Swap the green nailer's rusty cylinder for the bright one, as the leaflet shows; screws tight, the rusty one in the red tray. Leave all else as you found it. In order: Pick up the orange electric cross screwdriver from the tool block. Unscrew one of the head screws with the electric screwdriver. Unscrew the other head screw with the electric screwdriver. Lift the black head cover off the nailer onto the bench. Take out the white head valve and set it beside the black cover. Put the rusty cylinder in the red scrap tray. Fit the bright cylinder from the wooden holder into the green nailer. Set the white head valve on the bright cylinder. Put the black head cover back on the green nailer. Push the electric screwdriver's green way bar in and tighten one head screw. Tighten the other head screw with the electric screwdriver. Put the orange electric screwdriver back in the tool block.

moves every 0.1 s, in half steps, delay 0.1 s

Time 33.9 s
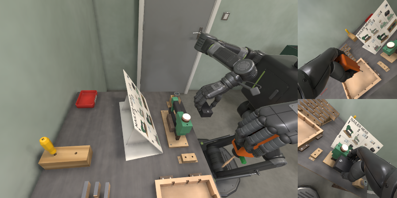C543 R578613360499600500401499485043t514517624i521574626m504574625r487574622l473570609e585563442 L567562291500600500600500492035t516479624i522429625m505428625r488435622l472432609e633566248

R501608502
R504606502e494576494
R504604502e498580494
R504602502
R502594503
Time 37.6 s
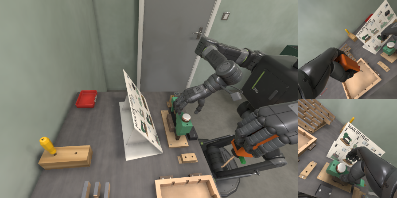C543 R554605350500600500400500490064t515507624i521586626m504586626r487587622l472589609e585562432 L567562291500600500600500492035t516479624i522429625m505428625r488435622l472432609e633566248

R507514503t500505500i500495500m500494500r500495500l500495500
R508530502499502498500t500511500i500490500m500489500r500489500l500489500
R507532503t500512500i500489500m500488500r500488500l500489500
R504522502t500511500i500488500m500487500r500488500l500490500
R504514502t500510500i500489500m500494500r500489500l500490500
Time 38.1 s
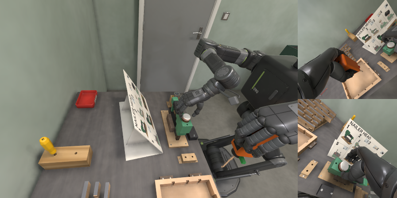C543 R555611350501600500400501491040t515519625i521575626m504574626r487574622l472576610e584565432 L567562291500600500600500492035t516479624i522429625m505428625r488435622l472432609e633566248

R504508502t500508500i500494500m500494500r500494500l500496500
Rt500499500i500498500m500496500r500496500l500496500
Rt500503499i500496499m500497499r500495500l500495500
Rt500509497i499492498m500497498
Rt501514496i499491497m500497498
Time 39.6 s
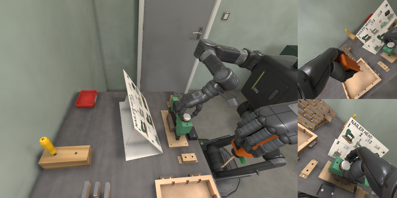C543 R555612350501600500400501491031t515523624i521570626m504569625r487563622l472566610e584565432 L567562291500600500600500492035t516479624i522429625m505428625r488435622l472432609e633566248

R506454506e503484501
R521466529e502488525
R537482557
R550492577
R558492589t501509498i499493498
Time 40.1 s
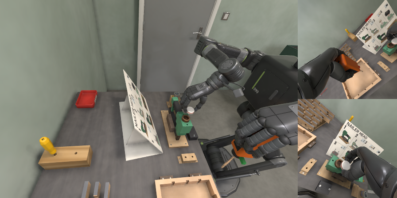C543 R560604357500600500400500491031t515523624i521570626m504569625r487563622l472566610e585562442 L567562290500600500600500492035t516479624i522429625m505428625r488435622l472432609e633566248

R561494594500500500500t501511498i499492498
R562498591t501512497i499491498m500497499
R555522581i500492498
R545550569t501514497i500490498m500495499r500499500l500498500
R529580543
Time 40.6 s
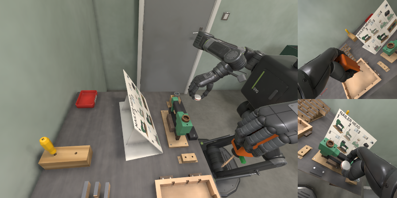C543 R573605378500600499400499491031t515524624i521570625m504569625r487563622l472566610e589562459 L567562291500600500600500492035t516479624i522429625m505428625r488435622l472432609e633566248

R513598520
R505606504 Lt503460485m500514496
R503606501
R503606501
R502604503
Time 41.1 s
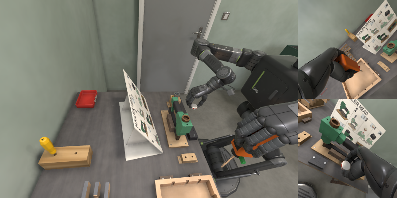C543 R577630383501600500400500491030t515523624i521569626m504568625r487562622l472564610e589576464 L567562290500600500600500492035t515479624i522429625m504428626r488435622l472432609e633566248

R502596503
R502586503
R504572502
R503560501
R501544502
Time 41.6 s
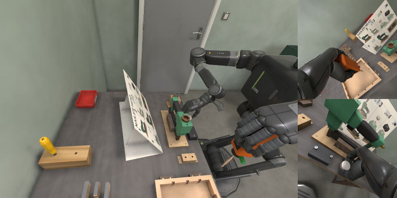C543 R577655383501600500400501491030t515523624i521569626m504568625r487562622l472564610e591591463 L567562291500600500600500492035t515479624i522429625m504428626r488435622l472432609e633566248

R499532503
R502516503
hold
hold
R501498502t501507499i500495499m500498499
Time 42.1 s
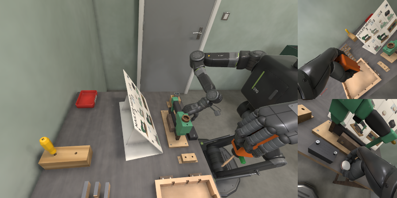C543 R577662383500600500400500491031t515523624i521569626m504568625r487562622l472564610e591595462 L567562291500600500600500492035t515479624i522429625m504428626r488435622l472432609e633566248

Rt500499500i500499500m500499500
R501496502i500501500m500501500r500501500l500501500
R502492503t500499500i500502500m500502500r500502500l500502500
R504474502t500499500i500503500m500503500r500503500l500503500
R501450502t500498500i500503500m500503500r500504500l500504500
R501426502t500492500i500508500m500509500r500511500l501511500
R501412502t500487500i500512500m500514500r500518500l499519500
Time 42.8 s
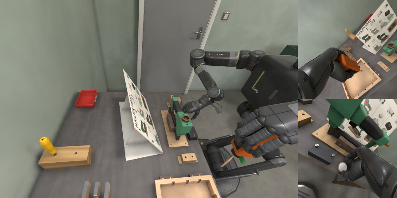C543 R577655383500600500400500491037t514520624i521573626m504572626r487566622l472568610e591592463 L567562291500600500600500492035t515479624i522429625m504428626r488435622l472432609e633566248

R503400501i500511500r500515500l500519500
R503394501t501494500r500512500
R501392502
R501392502
R501394502
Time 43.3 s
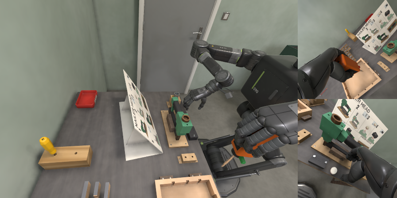C543 R577629383500600500400500491062t515508624i521585626m504585626r487586622l472589609e589577464 L567562291500600500600500492035t515479624i522429625m504428626r488435622l472432609e633566248

R498396497
R486406478
R470426455
R456458433
R448488421 Lt505460485i499527490m500515495
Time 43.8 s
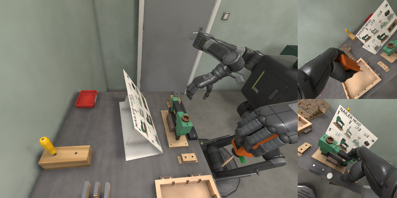C543 R572606376500600500400500491062t515508624i521585626m504585626r487586622l472588609e589563460 L567562291500600500600500492035t515479624i522429625m504428626r488435622l472432609e633566248

R446504421
R448508424499500503500
R453508433
R460506443
R468504454
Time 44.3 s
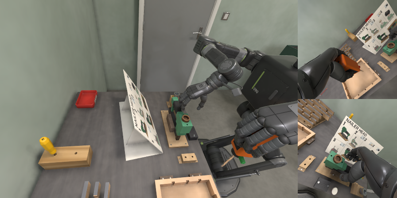C543 R559607356501600500400501491062t515508624i521585626m504585626r487586622l472588609e585562440 L567562290500600500600500492035t516479624i522429625m504428626r488435622l472432609e633566248

R475504466
R487502480
hold
hold
hold
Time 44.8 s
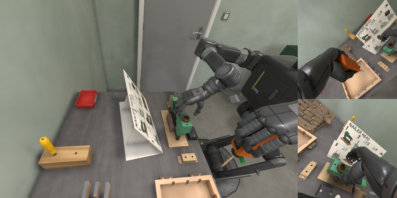C543 R554608350500600500400500491062t515508624i521585626m504585626r487586622l472588609e585563432 L567562291500600500600500492035t516479624i522429625m504428626r488435622l472432609e633566248

R505514504t500507500i500495500m500494500r500495500l500497500
R508530504t500512500i500490500m500489500r500489500l500491500e497522499
R505532504t500513500i500489500m500488500r500488499l500491499e497526499
R502522503t500511500i500488500m500487500r500488499l500491499
R504514502t500509500i500494500m500494500r500494500l500490500
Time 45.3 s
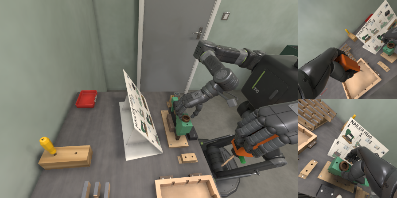C543 R555614350500600500400500491037t515521624i521573626m504572626r487574621l472578609e584567433 L567562291500600500600500492035t516479624i522429625m504428626r488435622l472432609e633566248

R504508502t500497500i500493500m500495500r500495500l500494500
Rt500503499i499496499m501500499r500494500l500492500
Rt501513496i499491497m501497498
hold
Rt501515497i500489498m500495499r500498500l500498500
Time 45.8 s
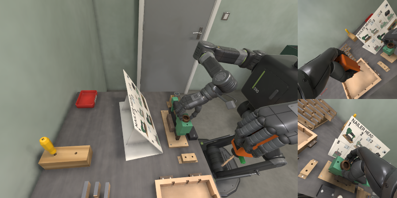C543 R555615350500600500400500491030t515524624i521570625m504568625r487566621l472568609e584568433 L567562291500600500600500492035t516479624i522429625m504428626r488435622l472432609e633566248

Rt501514497i500488498r500498500l500498500
Rt501515497i499487498m500494499
Rt501516496i499486496
Rt501517495m500494498
Rt501520495i499484496m500492498r500499500l500499500
Rt501515496i500487497m500494498r500498500l500498500
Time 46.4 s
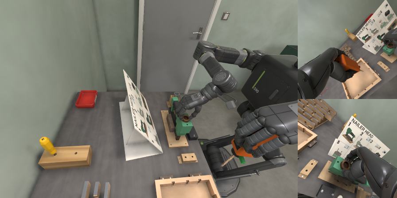C543 R555615350500600500400500491029t515525624i521570625m504567625r487563621l472566609e584568433 L567562291500600500600500492035t516479624i522429625m504428626r488435622l472432609e633566248

Rt501515497m500495499
R502494503t501514497i500489498
R501484502t500513497
R501472502i499490498m501496499
R503460501t500511498i499491498
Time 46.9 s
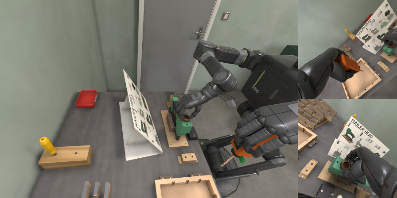C543 R555614350500600500400500491029t515524624i522569626m504567625r487562621l472564609e584567433 L567562291500600500600500492035t516479624i522429625m504428626r488435622l472432609e633566248

R504448502t500510498m500497499
R502438503
R502428503t500511498 Lt506460485
R502420503t501512498
R504414502
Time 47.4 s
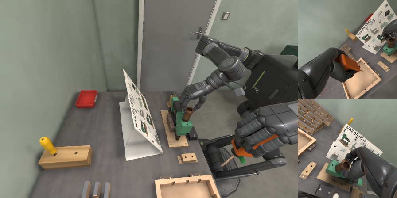C543 R555599350500600500400500491030t515523624i521569626m503567625r487562621l472564609e585560432 L567562291500600500600500492035t517479624i522429625m504428626r488435622l472432609e633566248

R501410502t501511498i500492498
R496428519500504500500t500509498i500493498
R484462551500514500500t500508498
R470490582500522500500
R464498598500526500500t501509498 Lt503459485
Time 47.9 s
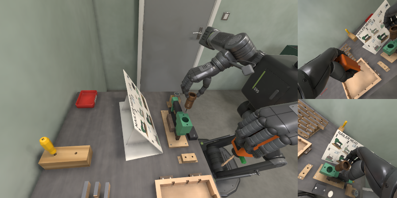C543 R553583356500600500400500497030t515523624i522569626m503567625r487562621l472564609e588551434 L567562290500600500600500492035t518479624i522429625m504429626r488435622l472432609e633566248

R464498602500526500500t501513497i499492498e503512563
R464498602500528500500t501515497i499491498m501496499
R465498600500528500500t501516497i499490498
R465498600500528500500
R465498600500528500500m500495498
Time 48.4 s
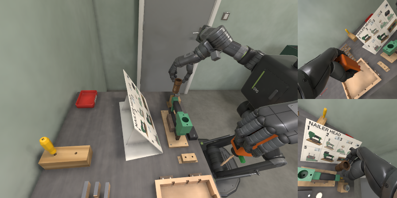C543 R542584382500600499402500522029t515524624i521569626m504567625r487562621l472564609e589553450 L567562291500600500600500492035t518479625i522429625m504429626r488435622l472432609e633566248

R464498602502528499500t501513497i500491498
R463498603502528499500t501510497i500492498m500496498
R463498603501528502500t500509498 Lt502459484
R463498601501528502500t500508498i499493499m500497499
R466498601500528500500t501512498i499492498
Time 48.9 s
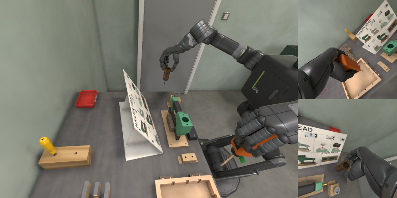C543 R532584408500600500411500545029t515523624i521569626m504566625r487562621l472564609e592554463 L567562291500600500600500492035t517479625i522429625m504428626r488435622l472432609e633566248

R467496598500528500500t501515497i499490498m500496499
R466496594500526500500
R469498585501522502500t501514497
R474498574501520502500t501512498i500491498
R480498561500518500500t500511498i500492498
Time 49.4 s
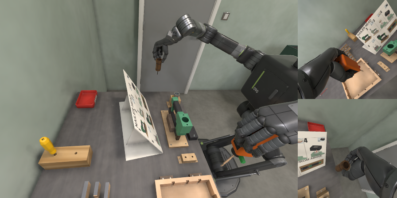C543 R523584432500600500424500564029t515524624i521569626m503566625r487562621l472564609e596555471 L567562291500600500600500492035t516479624i522429625m504428626r488435622l472432609e633566248

R485496550500514500500t500510498
R490498535501508502500t500509498i500493498m501497499
R497498517501504502500
Rt500509498
Rt501510498
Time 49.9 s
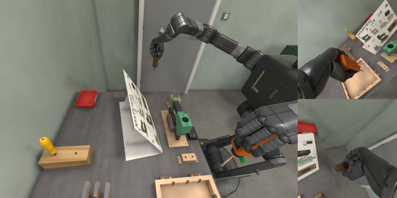C543 R519584441500600500430500571030t515523624i522569626m504566625r487562621l472564609e596555472 L567562291500600500600500492035t516479624i522429625m504428626r488435622l472432609e633566248

Rt501512498i499493499
Rt501514497i499492498
hold
Rt501512497 B500498501
Rt501511498m500496499 B500493504
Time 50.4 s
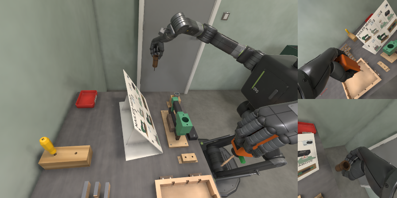C543 R519584441500600500430500571029t515523624i521569626m504567625r487562621l472564609e596555473 L567562291500600500600500492035t516479624i522429625m504428626r488435622l472432609e633566248

B499487508
B499479513
B499472517
B499465521
B499459525
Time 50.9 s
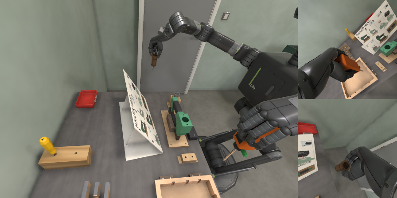C543 R517584444500600500426500568029t515523624i521569626m504566625r487562621l472564609e593555479 L572562296500600500600500496035t516479624i522429625m504428626r488435622l472432609e638566256

Ri499493499 B500453529
B500448532
R501498504 B499444534
Rt501511498 B499439537
Rt501509498i500493498 B500436539
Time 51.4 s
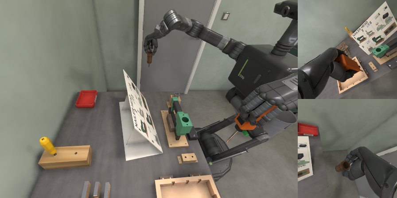C543 R509584453500600500419500559029t515523624i521569626m504566625r487562621l472564609e582555495 L581562313500600500600500508035t516479624i522429625m504428626r488435622l472432609e651566279

Ri500494499m500497499 B500433541
Rt500508499 B500432542
B500431543
Rt500509498i500493498 B500430543
Rt500508499i500494499 B500430543
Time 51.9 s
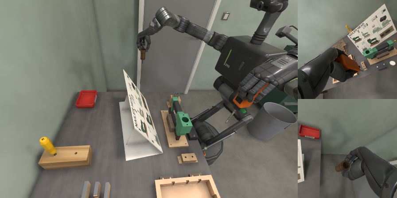C543 R498584464500600500411500545030t515523625i521569626m504566625r487562621l472564609e563555516 L591562337500600500597500524035t516479624i522429625m504428626r488435622l472432609e666566313

Rt500507499i500495499m500498499 B500431542
B500433541
Rt500506499i499496499 B499435540
Rt500505499 Li497527490m501515494 B499439538
Rm500499500 B500443535
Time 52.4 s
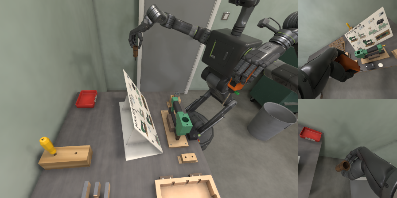C543 R484584472500600500405500530030t515522625i521569626m504566625r487562621l472564609e541555534 L597562361500600500592500539035t516479624i522429625m504428626r488435622l472432609e674566350

Ri500496499 B500447532
Rt500507499i500495499 Li501526491m501514495 B499452529
Rt500508498m501498499 B499458526
Rt500509498 B499465522
B499471518
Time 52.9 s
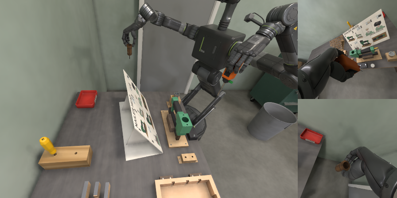C543 R474584477500600500402500520030t515523625i521569626m504566625r487562621l472564609e522555545 L598562380500600500587500549035t516479624i520429625m505429625r488435622l472432609e677566379

Rt500510498i500493498m500497499 B500478514
Rt501512498i500492498m500496499 B500485509
B500492505
Rt501513497 B501495503
B506491507
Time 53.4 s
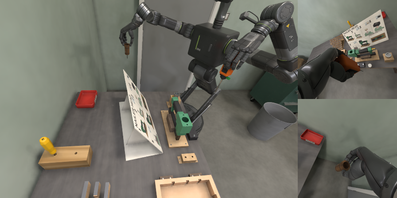C543 R471584478500600500401500516029t515523624i522569626m504566625r487562621l472564609e515555549 L598562386500600500585500552035t516479624i520429625m506429625r488435622l472432609e677566390

Rt501511498 B513482514
Lt502460485m500514495 B520472522
Rt501510498 B526463528
Ri499493499 B531457533
Rt501510498 B535453536
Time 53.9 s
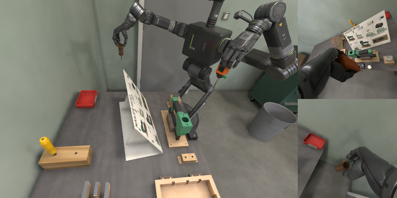C543 R456584470500600500400500507029t515523624i522569626m504566625r487562621l472564609e493555545 L591562389500600500580500560035t516479624i520429625m505428625r488435622l472432609e668566400

Rm500497499 B538450539
Rt501509499i499494499 B538449541
Rt501508499 B538449541
Rt501507499i500495499m500498499 B536451538
Rt500506499 B532456534
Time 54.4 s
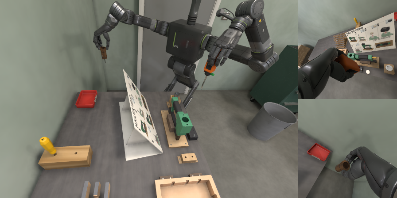C543 R432584452500600500400500492030t515523625i521569626m504566625r487562621l472564609e457555531 L577562392500600500570500571035t515479624i520429625m505428625r488435622l472432609e653566416

Rt500505499i500496499m500499499 B528462530
Rt500504499 B522469524
Rm500499500 B515478517
Rt500506499i500495499 B508488509
Rt500511498i500494498m500498499
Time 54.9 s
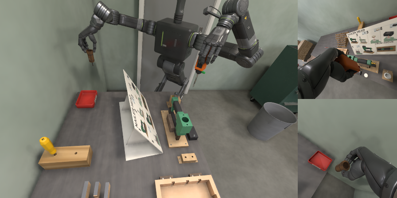C543 R419584442500600500401500484031t515522625i521569626m504566625r487562621l472564609e440555524 L569562394501600500565499576035t515479624i520429625m505428625r488435622l472432609e644566423

Ri499493498m500497499
Rt501511498r500499500l500499500
Rt501512497i499492498m501496499
Rt501513497i500491498
hold
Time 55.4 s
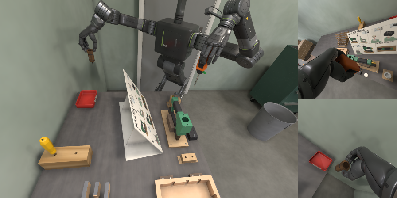C543 R421584442500600500401500484029t515523624i521569626m504566625r487561621l472563609e439555523 L571562394500600500565500576035t515479624i520429625m505428625r488435622l472432609e644566423

Rm500496499
hold
hold
hold
R492524491492500498500
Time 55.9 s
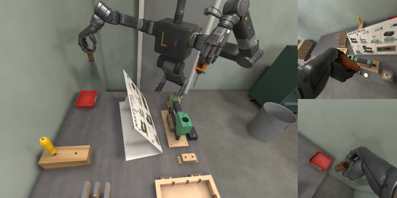C543 R420584442500600500401500484029t515523624i522569626m504566625r487561621l472563609e439555523 L571562394500600500565500576035t515479624i520429625m505428625r488435622l472432609e643566423

R485552477484502498500
R479576468479502497500
R478586462473502496500
R475592462472504497500t501512498
R474594460472504497500i499492499
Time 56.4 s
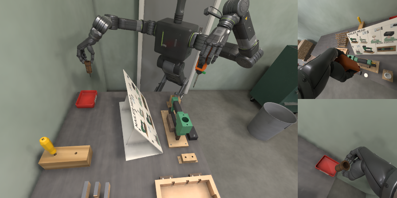C543 R416601433502599484401500485029t515523624i522569626m504566625r487561621l472563609e437564523 L570562394500600500565500576035t515479624i520429625m505428625r488435622l472432609e643566423

R475594459472504497500
R476590460472502497500t501511498
R479582464473502496500t501509498i500493498m500497499
R481572467476502496500t501507498i500494498
R485560474480502499500t500506499i500495499m500498499
